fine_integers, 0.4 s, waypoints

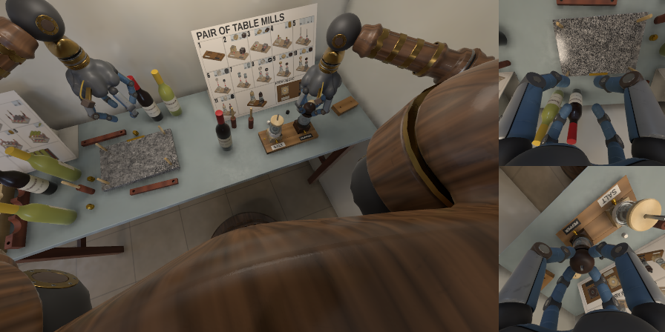R 484 -422 1026, -1 1 -100, 99 13 -1, 43, tips 0 -31 179, 32 0 179, 0 32 179, -31 -1 179. L 651 251 1099, 0 0 -100, -66 75 0, 68, tips 0 44 179, 44 0 179, 0 -44 179, -44 0 179. Base. Camera 91 -21 1622, 36 -13 -92, -34 -94 0
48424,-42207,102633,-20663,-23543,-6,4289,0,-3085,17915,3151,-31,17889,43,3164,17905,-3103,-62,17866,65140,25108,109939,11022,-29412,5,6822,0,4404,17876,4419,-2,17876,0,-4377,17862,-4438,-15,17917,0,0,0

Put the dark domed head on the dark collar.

48348,-42228,102342,-20682,-23554,-6,4198,0,-3186,17915,3168,-36,17894,52,3164,17900,-3097,-61,17861,65144,25123,109931,11022,-29413,3,6826,0,4410,17873,4444,-2,17868,0,-4354,17853,-4467,-15,17911,1,13,2
